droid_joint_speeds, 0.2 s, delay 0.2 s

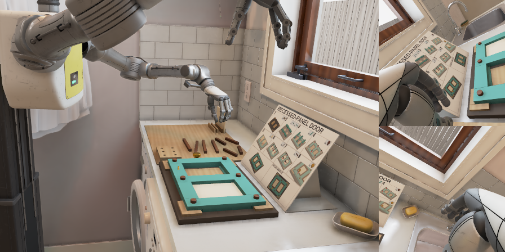R joints 79 74 -38 94 -104 96 -141, 626 -315 528, 0 0 -100, 99 -10 0, 104, tips 9 -10 133, 25 112 135, 7 113 135, -11 113 131. L joints 30 62 -33 109 78 -46 -12, 648 278 175, 14 -18 -97, -63 74 -23, 16, tips 16 -34 134, 25 -66 135, 6 -66 135, -11 -67 131. Torso joints 914. Base. Camera 423 -1147 560, 7 96 -28, 100 -6 5

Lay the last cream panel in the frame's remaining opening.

[0.00, 0.00, 0.00, 0.00, 0.00, 0.00, 0.00, 0.00, 0.000, 0.000, 0.000, 0.000, 0.000, 0.000, 0.000, 0.000, 0.000, 0.000, 0.000, 0.000, -0.10, 0.17, 0.11, -0.23, -0.21, 0.01, 0.38, 0.85, 0.000, 0.000, 0.000, 0.000, 0.000, 0.000, 0.000, 0.000, 0.000, 0.000, 0.000, 0.000, 0.000, 0.000, 0.000, 0.00]
